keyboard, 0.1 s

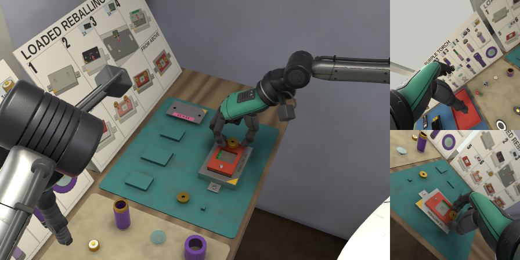R 105 637 653, 1 100 1, -99 1 16, 32, tips 14 23 124, 23 70 125, 6 71 125, -10 40 66, -21 39 60. L -186 406 287, 0 100 0, 88 0 -48, 96, tips 15 12 123, 21 -106 124, 4 -106 125, -13 -107 122, -28 -104 102. Base. Camera 1508, 2 68 73, 100 -3 0

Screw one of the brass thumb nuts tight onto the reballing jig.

R> w1 q9 x1
